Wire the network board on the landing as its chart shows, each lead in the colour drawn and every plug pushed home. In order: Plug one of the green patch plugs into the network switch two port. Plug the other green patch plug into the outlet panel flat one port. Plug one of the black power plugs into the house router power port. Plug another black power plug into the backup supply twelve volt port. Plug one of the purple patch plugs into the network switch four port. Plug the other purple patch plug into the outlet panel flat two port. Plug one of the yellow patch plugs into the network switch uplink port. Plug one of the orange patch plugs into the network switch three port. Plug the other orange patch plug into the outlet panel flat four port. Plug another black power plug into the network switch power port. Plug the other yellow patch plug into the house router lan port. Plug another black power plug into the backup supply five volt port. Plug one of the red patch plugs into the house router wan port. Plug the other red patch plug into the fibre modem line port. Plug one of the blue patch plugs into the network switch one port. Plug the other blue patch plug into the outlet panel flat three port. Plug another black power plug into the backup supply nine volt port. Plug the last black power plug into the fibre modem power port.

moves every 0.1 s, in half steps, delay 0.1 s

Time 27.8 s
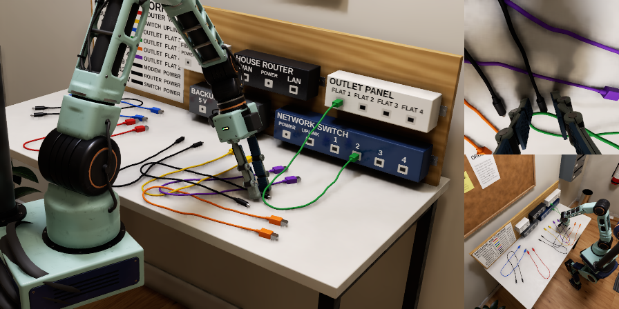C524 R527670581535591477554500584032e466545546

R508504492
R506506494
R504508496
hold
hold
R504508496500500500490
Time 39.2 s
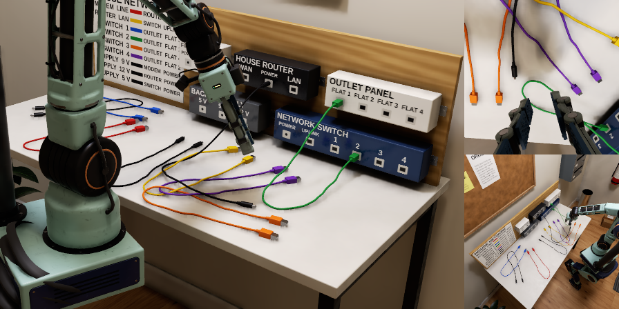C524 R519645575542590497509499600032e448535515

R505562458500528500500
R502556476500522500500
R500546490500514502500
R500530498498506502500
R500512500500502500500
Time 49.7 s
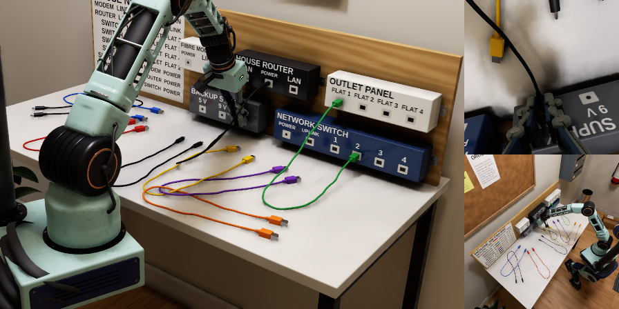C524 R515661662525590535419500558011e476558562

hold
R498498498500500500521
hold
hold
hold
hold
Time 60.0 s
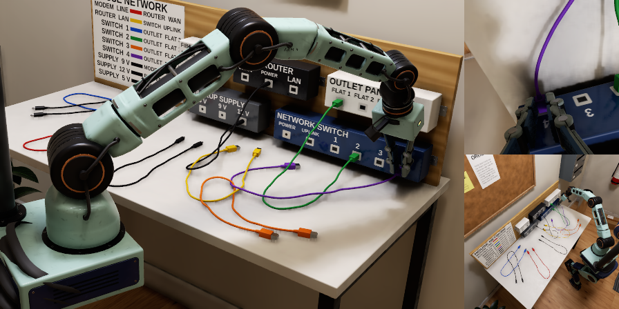C524 R609661593524591534419500559015e514574534

R498500500
hold
hold
hold
R498500500500500500517
hold
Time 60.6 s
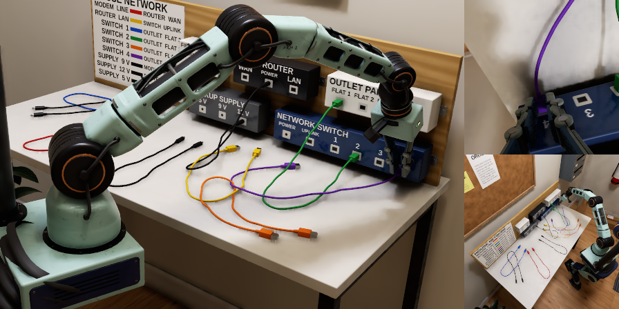C524 R608661593525590535419500559015e514573533

hold
hold
hold
hold
R496492494
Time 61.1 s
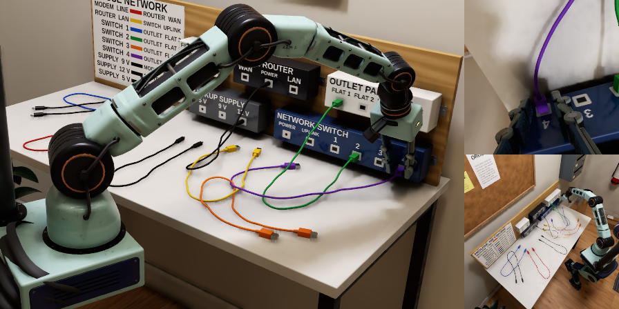C524 R608661593525590535419500559032e514573533

R488478482
R474462466500502500500
R463452449500506500500
R451450441500512500500
R439450439500520502500
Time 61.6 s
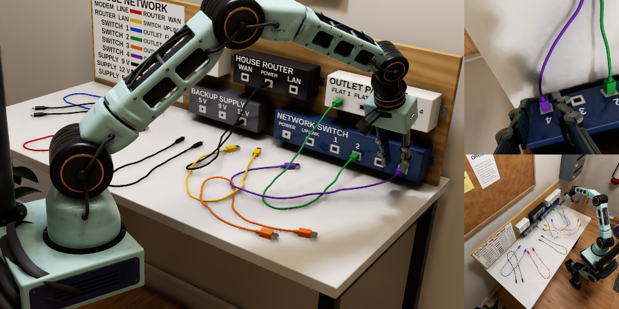C524 R600651583528590534422500563032e504560527

R429450463500526502500
R424446503500526502500
R421444537498526502500
R425444553498526504500
R429448563498526504500
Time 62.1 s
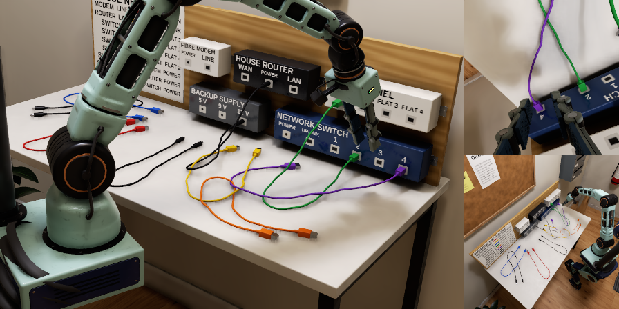C524 R582638583534590528438500578032e485546526

R433450567498526502500
R431454571498526502500
R431460569500526502500
R431474571500526502500
R429492575500526502500
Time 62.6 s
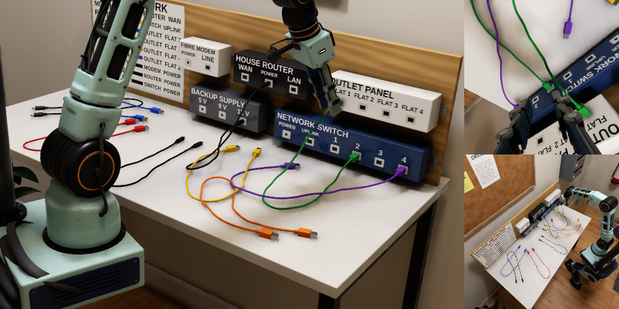C524 R561625604539590517461499592032e469542535

R435524569500526502500
R449560555500526502500
R463588539500526502500
R476604526500524500500
R488600514500518500500
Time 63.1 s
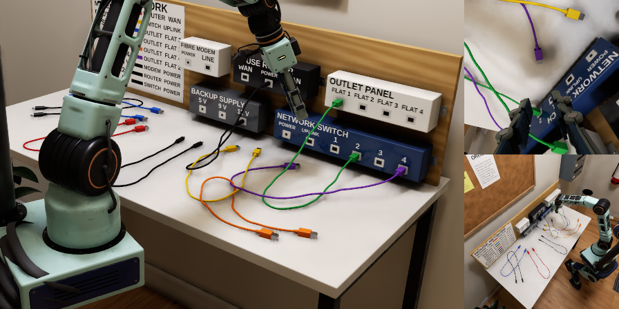C524 R548641617542591507484500599032e467547548

R494592506
R498576504
R500556500
R500532500
R498514500
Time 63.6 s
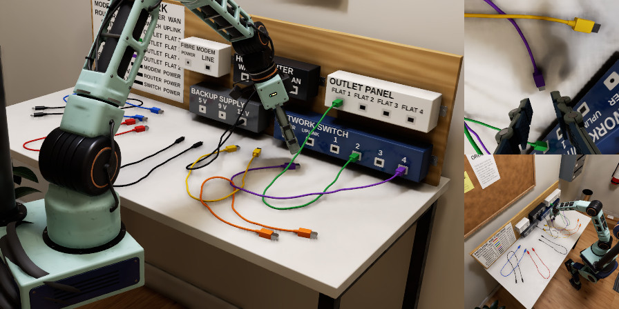C524 R548660618542591505488500599032e470552555

R498502500500500500500
hold
hold
R494518502500502500500
R488538504500504498500
R490546504
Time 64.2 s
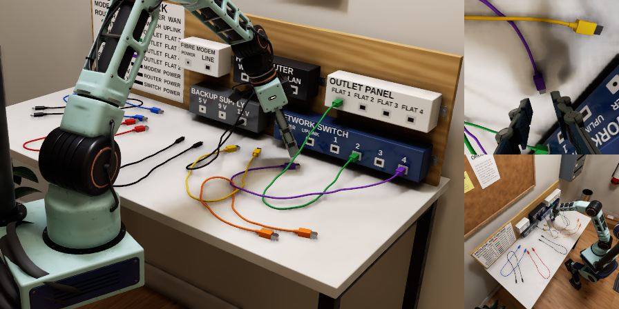C524 R547663618542591505489500599032e469553558

R496538500500502500500
R500528500
R500518502
hold
hold
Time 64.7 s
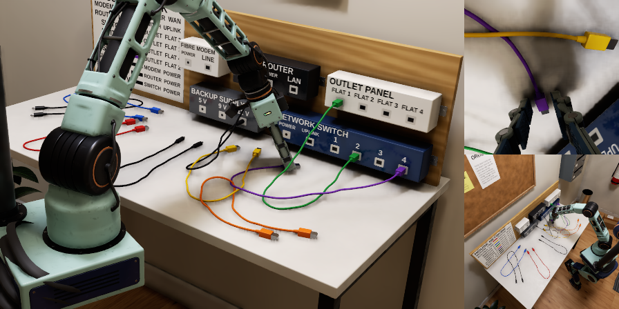C524 R546670619542591504490500600032e470555561

hold
R500502498500500500468
hold
hold
hold
hold
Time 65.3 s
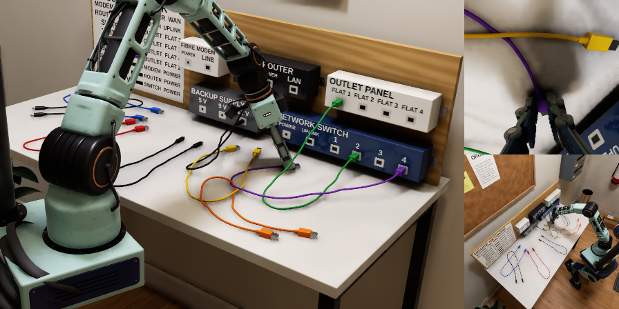C524 R546671618542591504490500600015e470555561

hold
hold
hold
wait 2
R500480500
R500456500
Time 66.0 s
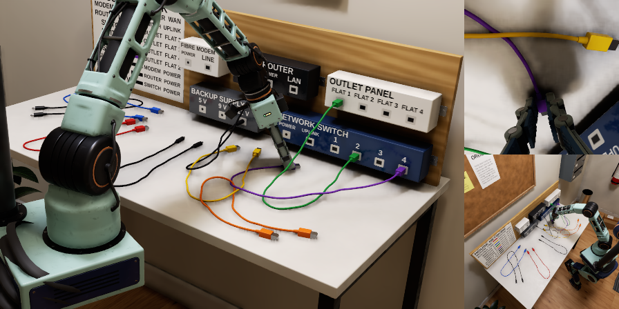C524 R546670618542591504490500600015e470555560

R498430500
R500414500
R502400496498496500500
R506396492498490500500
R508404488500480500500
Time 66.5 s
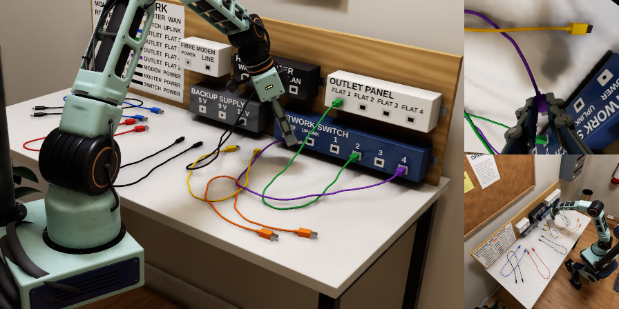C524 R546648618542590505488500599015e466547550

R512414482500468500500
R522424472500464500500
R533434462502462500500
R545450451502462500500
R553470441500462498500
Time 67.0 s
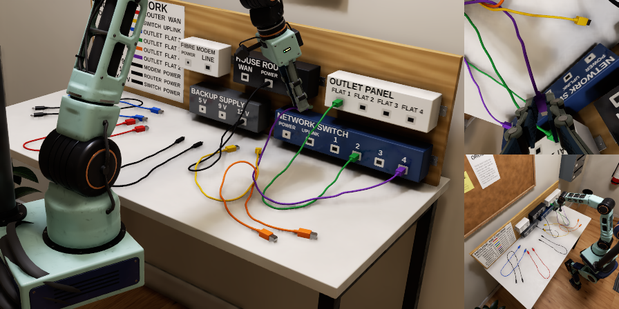C524 R552627611539590518458499591015e466541534

R557494437500462498500
R557512441500462498500
R567520461502462498500
R572522489500464500500
R568520521500468500500
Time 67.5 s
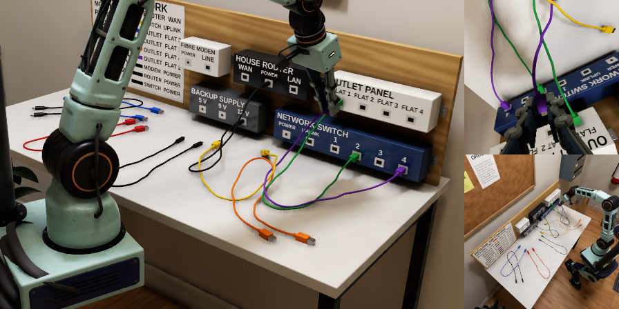C524 R566627597532590530432499573015e473542529

R555512541500474498500
R541506543500486496500
R528502534
R512500518
hold
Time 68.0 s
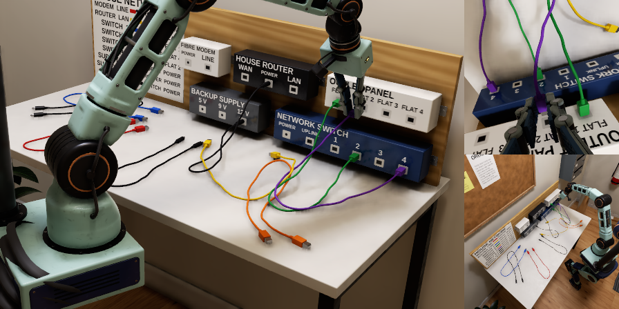C524 R580630606526590535419500559015e489551535

R500498500
hold
hold
R506500508
R510500514500498502500
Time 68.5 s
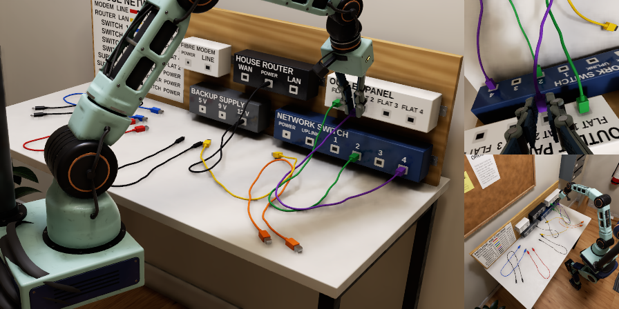C524 R581630606526590536419500559015e489551535

R510502514
R508500510
R506498508
R506500508
R506502508
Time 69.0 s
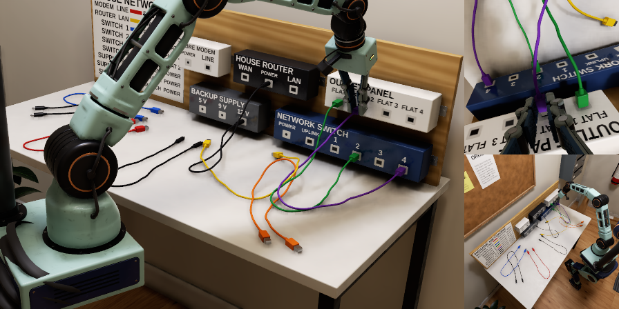C524 R583630609525590536419499558015e492554537

R506502508
hold
hold
hold
hold
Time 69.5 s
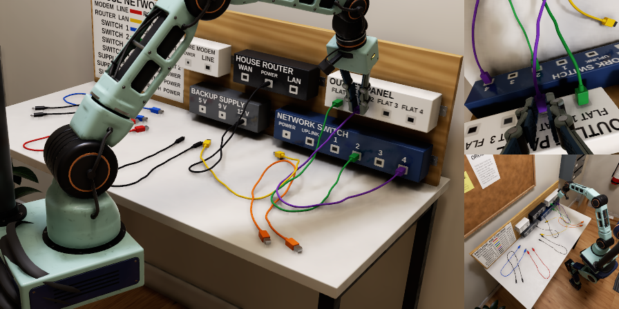C524 R584630610525590536419499558015e493554538

R506502508
R510502514
R512502516
R512502518
R514502520
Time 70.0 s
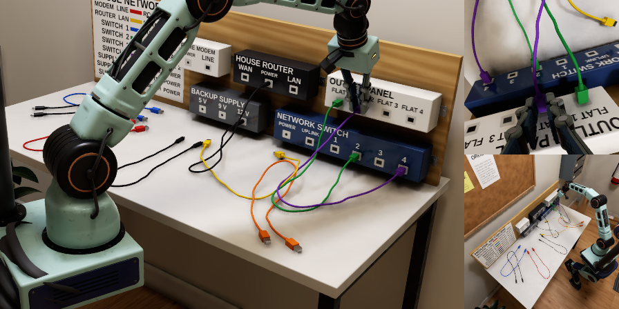C524 R584630611524591535419499558015e494556539

R510502516
hold
hold
R506502510
R502502504
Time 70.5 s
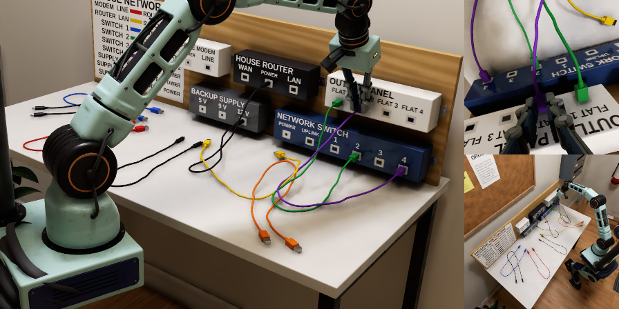C524 R585630611524591534419499559015e495557540

R500502502
R498502500502500498500
R498502498
hold
hold
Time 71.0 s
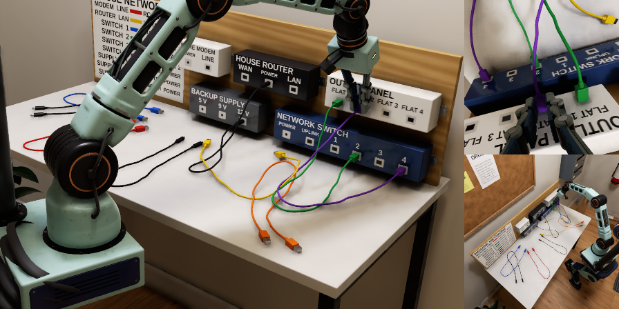C524 R585630611526590536419500559015e493555538

R498502500500500500517
hold
hold
hold
hold
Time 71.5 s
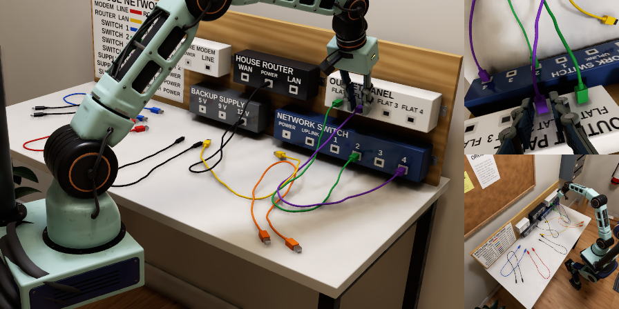C524 R584630611526590536419500559032e493555538

hold
R496494492
R484486478
R471476458500498500500
R461468443500494500500
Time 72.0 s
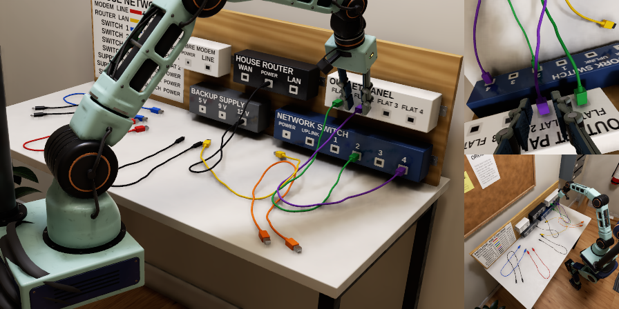C524 R581627607526590536419500558032e489551535

R451466431498486502500
R445468421498476502500
R439476427500470502500
R427486443500468502500
R424496487498468500500
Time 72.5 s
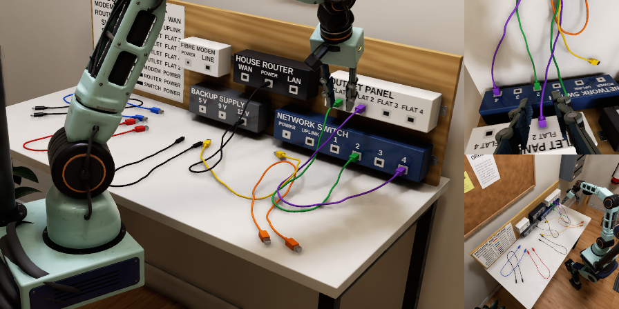C524 R565620588517590541408500540032e475541521

R431504541498468502500
R443514579498468502500
R449524591498468502500
R451532589498470500500
R453540587500470500500
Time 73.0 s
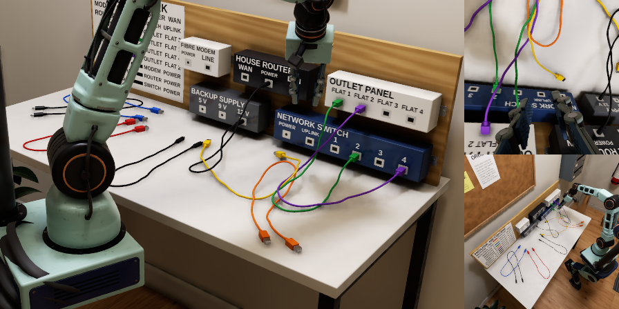C524 R549624606505590542401500511032e476542525

R461554581500468500500
R475568572500468500500
R487580562500470500500
R499586554502474500500
R507588544502480500500
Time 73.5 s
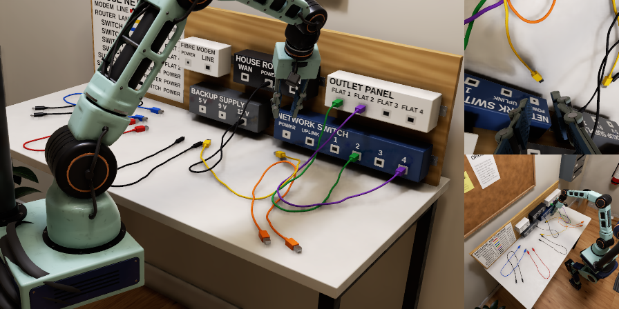C524 R543641624493591541401500485032e487549534

R514582532502490500500
R514566524
R510550514
R506530508500500498500
R504512502
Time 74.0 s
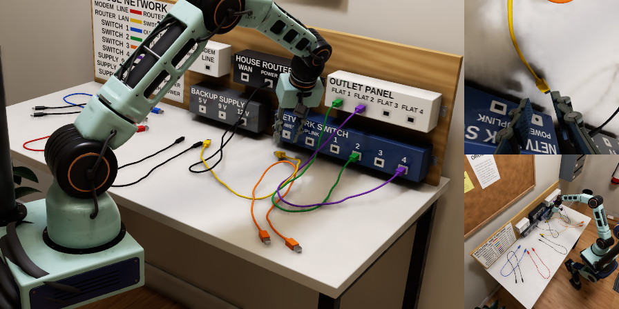C524 R545660631490590541403499477032e498560542

hold
hold
hold
R492518500492504498500
R486536498486506498500
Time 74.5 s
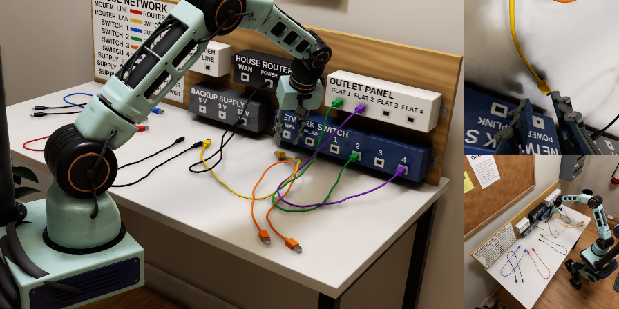C524 R546662631491591539402500479032e498561543

R488542502490502498500
R498540500
R500530500
R498518500
hold
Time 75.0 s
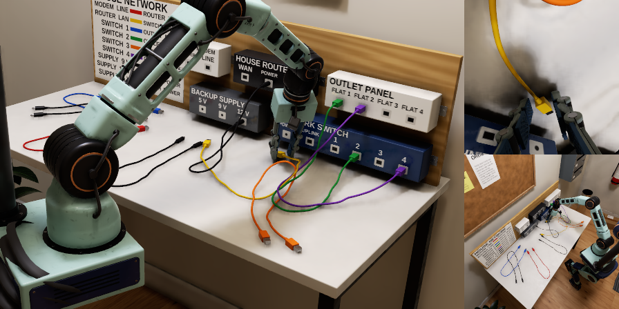C524 R544671631492593536402500479032e499564547

hold
hold
R500502500500500500468
hold
hold
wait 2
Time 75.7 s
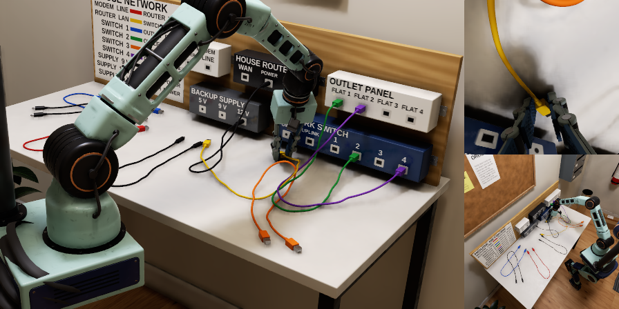C524 R544671631493593536402500479016e499564547

hold
hold
hold
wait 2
R496480492
R492460484500504500500
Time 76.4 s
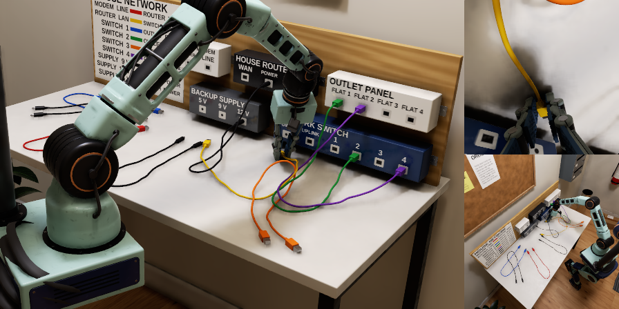C524 R544671631492593535402500479015e498563546

R490438476502512500500
R488430472504520502500
R488422472508528502500
R488418476508534502500
R490416478508536502500
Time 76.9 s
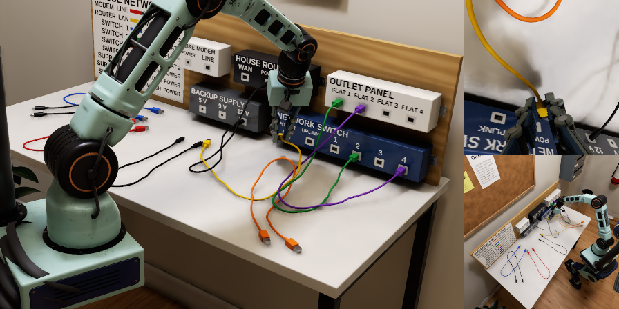C524 R541653624499591541400500497015e486549536

R490422476508536500500
R485450454508534498500
R477480434510534498500
R475506422510536498500
R477526424506536498500
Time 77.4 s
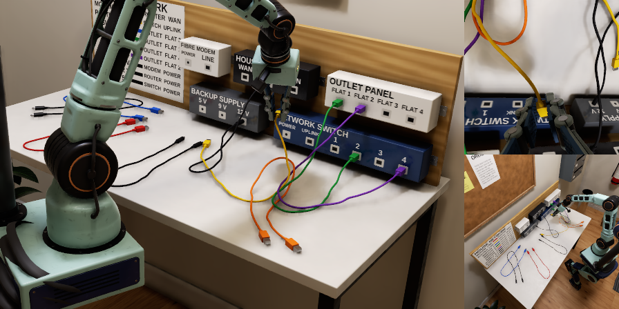C524 R536639612515587547405500531015e466539524

R485544434506536498500
R497556450506534496500
R520560494504526496500
R543558541502518498500
R557554569
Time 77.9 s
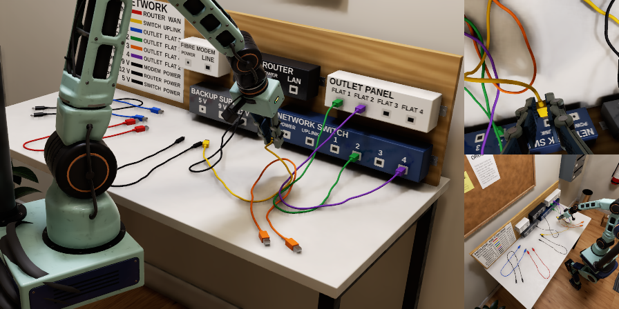C524 R537652602531583545418500557015e467539525

R557544577
R553532573
R547524567
R535514551502502498500
R526508534
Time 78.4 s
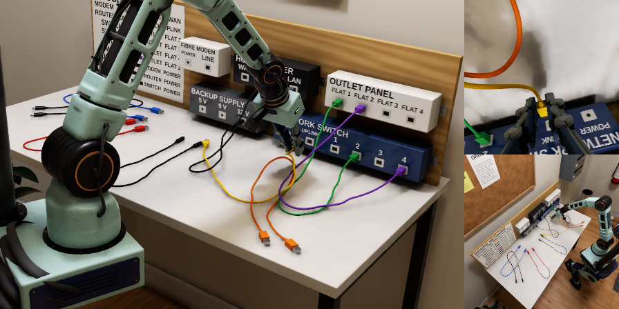C524 R551662621532584544419500559015e480549541

R514502518
R504500506
hold
hold
R502500508500498500500
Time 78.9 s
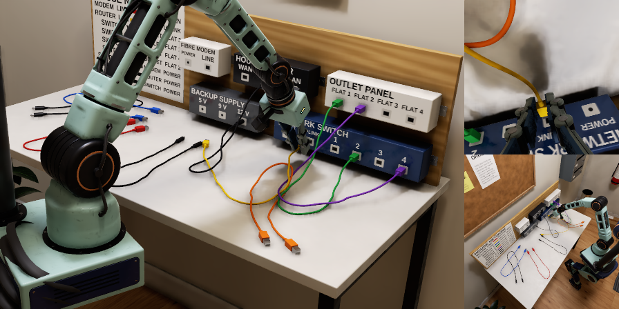C524 R553663624533583545420500559015e481550543

R506500516500496500500
R508500514
R506500510
R504498508
R506500508
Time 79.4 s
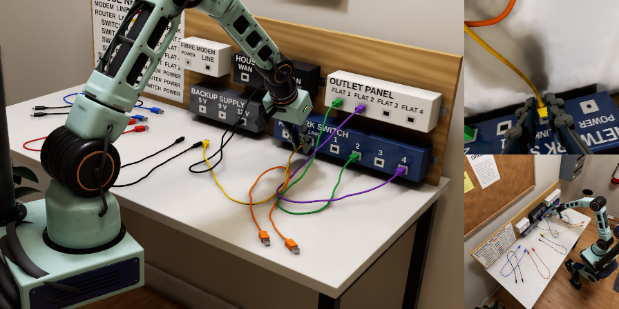C524 R555663627532583545419500558015e483551545

R506500508
R506502510
hold
hold
hold
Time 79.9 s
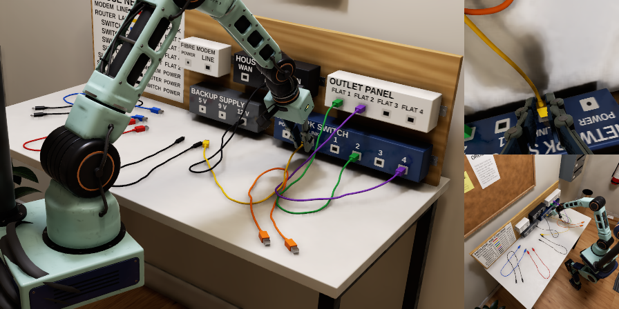C524 R555663628532583545419500558015e483552546

R506502508
R510500514
R512500518
R514502520
R512502518
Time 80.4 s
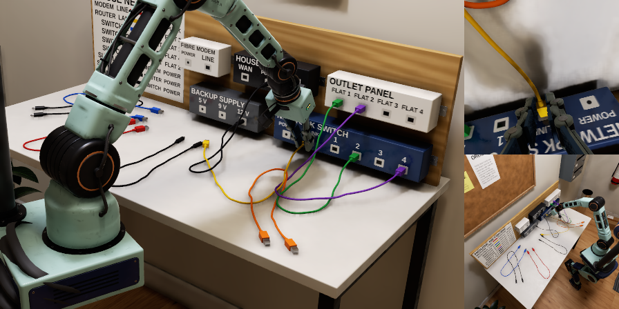C524 R556663629532584545419500558015e484553547

R512502518
hold
hold
R508502512
R504502508
R502502504
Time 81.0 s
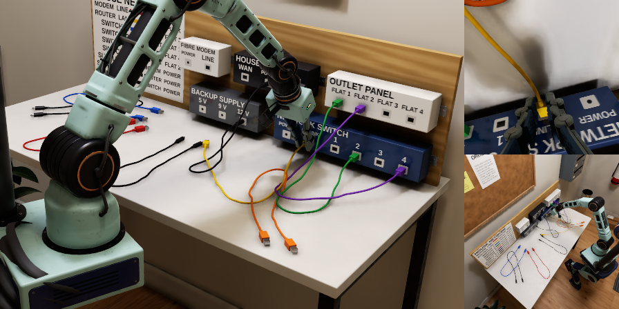C524 R556663629532584545419500558015e484553547

R500502502
hold
R500500502
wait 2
R500500502500500500517
hold
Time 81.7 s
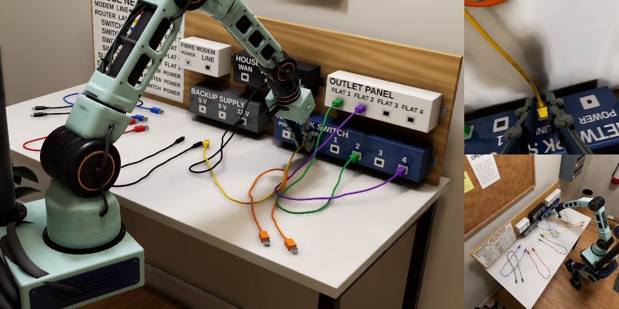C524 R556663629532583545419500558015e483553547

hold
hold
hold
hold
R494496492
R484484478
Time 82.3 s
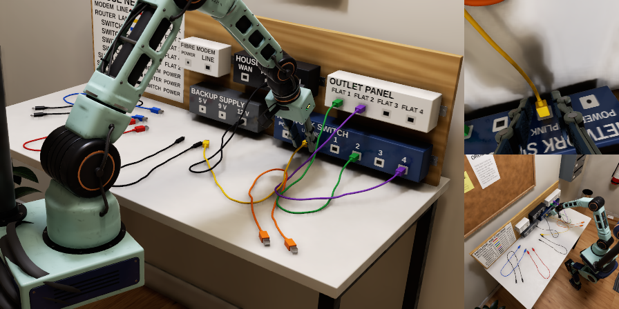C524 R556663629532583545419500558032e483552546

R473472460
R461466443
R451464431
R445464423
R443468417500502500500
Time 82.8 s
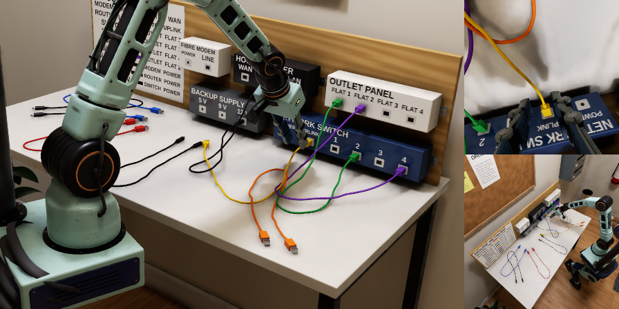C524 R546654615533583545419500558032e472542532

R445474415498508502500
R453480421498516502500
R467486436498528504500
R481492448496536504500
R489496454496538504500
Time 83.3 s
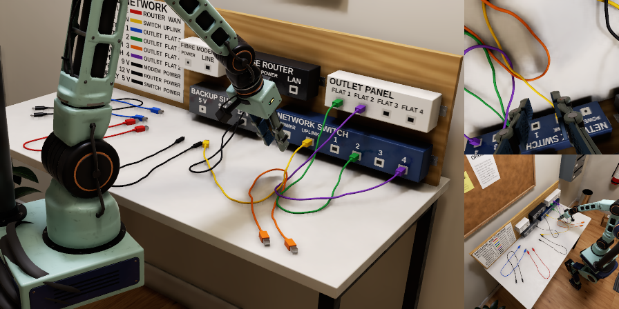C524 R535648597538583541427500568032e457536521

R491496452496538504500
R493496452496538504500
R497494454498538502500
R499496454498538502500
R501498454498538502500
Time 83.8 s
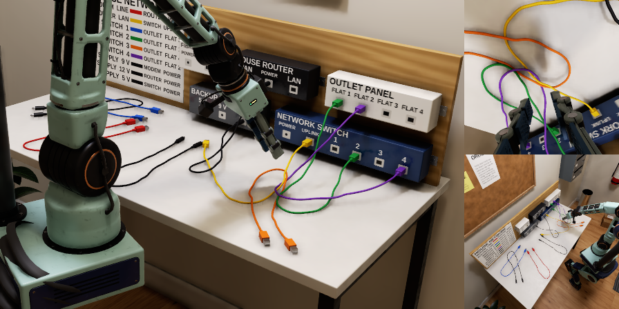C524 R532647583548585523457500590032e449535515

R503498454498540504500
R503498456500538504500
R505498456500538502500
R507500454498538502500
R509500454498536504500
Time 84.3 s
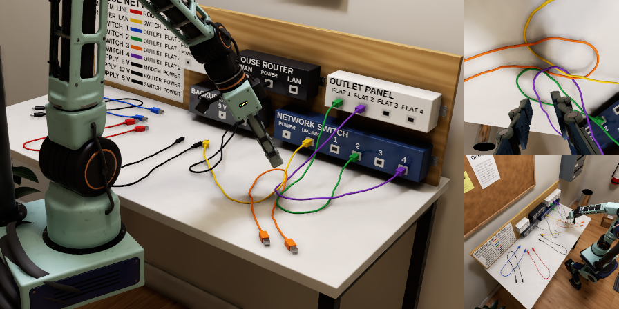C524 R533646570550586504492500600032e449535514

R509502454500538504500
R509502456500536502500
R509500456500536502500
R509500454500538502500
R509500454500538504500
